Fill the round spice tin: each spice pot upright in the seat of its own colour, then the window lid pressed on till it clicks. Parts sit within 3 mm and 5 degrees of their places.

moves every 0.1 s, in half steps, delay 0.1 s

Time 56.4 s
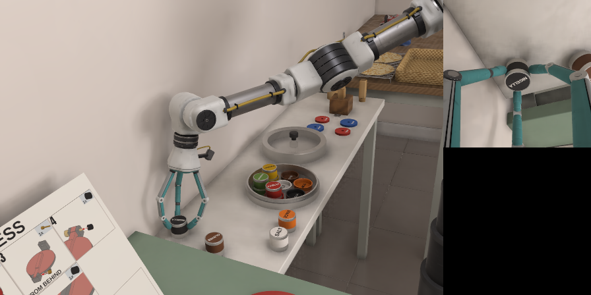C526 R460672495482597482522486403043t500473699i524514699m476514700e562589530

Rt500505499i493496498m507496498
Rt500511498i487492496m513492496
Rt500514497i483490495m517490495
R509490501
R520478506
R542466513500498500500e528558561
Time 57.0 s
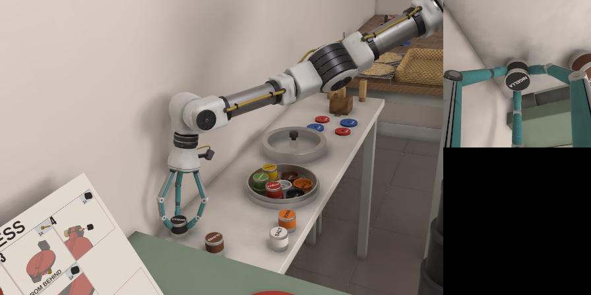C526 R460671495482597482522486403039t500475699i523513699m477513699e562590532

R570458528500496500500e544582583
R597456538501494498500e560592595
R614460549501492498500e570592599
R624464551501492498500e576582593
R629470551501492498500
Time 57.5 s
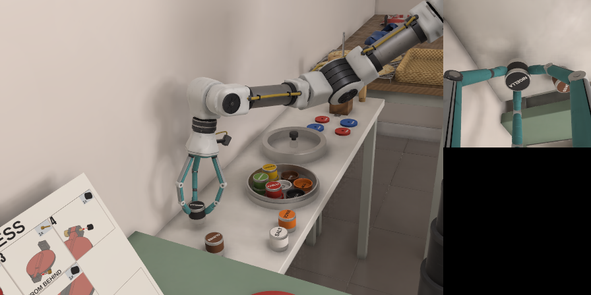C526 R476663502483597482525486404039t500475699i523513699m477513699e575609552

R631474551501492498500
R631478551502490497500
R630480550502490497500
R630482550500490496500e579532581
R631486548500492496500e576508608
